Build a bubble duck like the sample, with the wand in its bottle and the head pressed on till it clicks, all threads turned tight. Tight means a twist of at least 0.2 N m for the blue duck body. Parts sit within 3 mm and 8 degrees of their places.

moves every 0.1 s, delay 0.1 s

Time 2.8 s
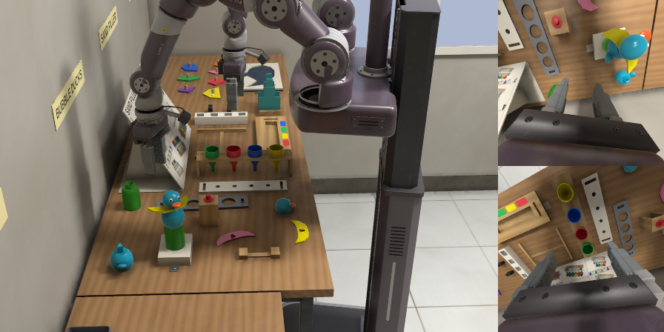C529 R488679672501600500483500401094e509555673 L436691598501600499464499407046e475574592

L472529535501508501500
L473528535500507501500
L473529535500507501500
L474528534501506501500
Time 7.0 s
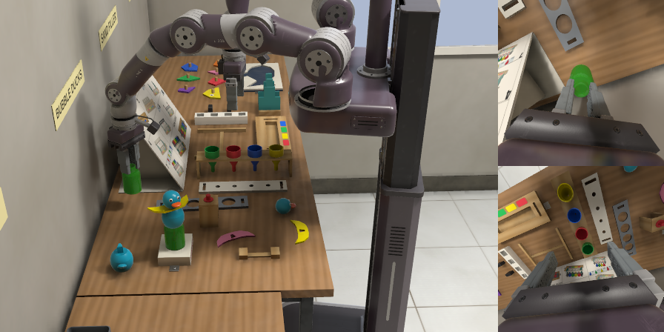C529 R488679672501600500483500401094e509555673 L416705627499600500447500415027e467603609

L546473489
L552484487500501499500
L555491487500501499500
L556495487500502499500
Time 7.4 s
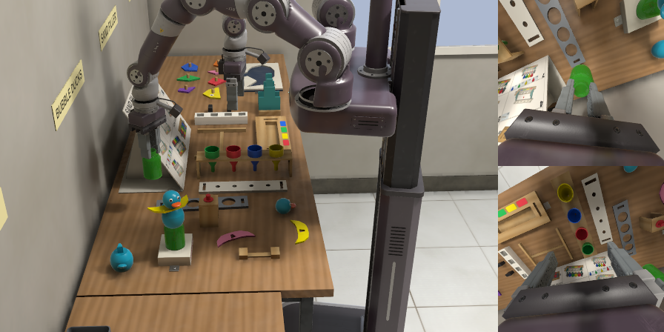C529 R489679672501600500483500401094e509555673 L433694622499600501446500416027e474582607

L556496488499502499500
L556496488499502499500
L555496487500503499500
L555497487500503499500
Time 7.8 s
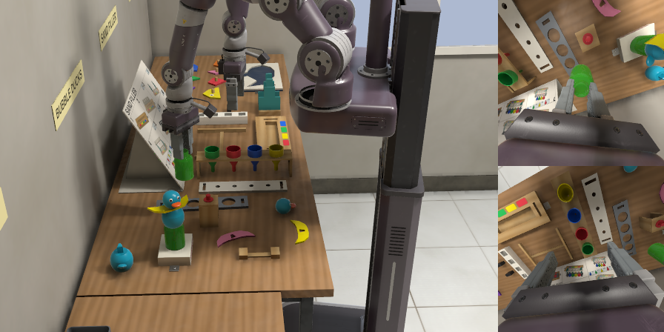C529 R489679672501600500483500401094e509555673 L455692617499600500444499417027e482572607

L555499487500504499500
Re501500500 L553506487500504499500e506497505
Re502500500 L551514488500504499500e497508510
L542526490500504499500e489524514
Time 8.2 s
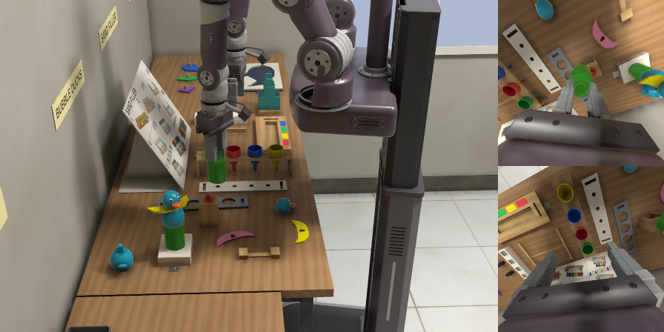C529 R489679672501600500483500401094e509555673 L478693612499600500440500420027e488567607

L534537493500504500500
L523544495
L513544497500501500500
L507535498
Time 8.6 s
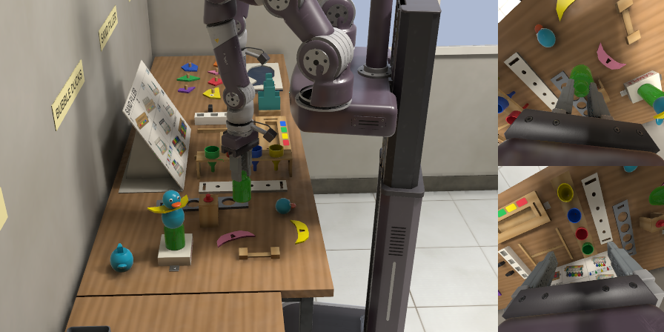C529 R488679672501600500483500401094e510555673 L492708609500600500436500423027e483582613

L504524499
L501514500
L501510500
L500507500
